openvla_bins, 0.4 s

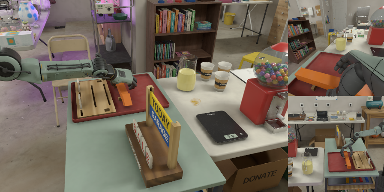R -121 -70 1212, -18 38 91, 96 -14 25, 62, tips 20 16 148, 27 97 150, 5 97 150, -16 97 145. Base. Camera 650, 1 -85 -52

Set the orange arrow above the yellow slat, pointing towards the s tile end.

128 143 137 128 128 128 109 128 130 128 128 123 128 128 124 128 128 123 128 128 128 128
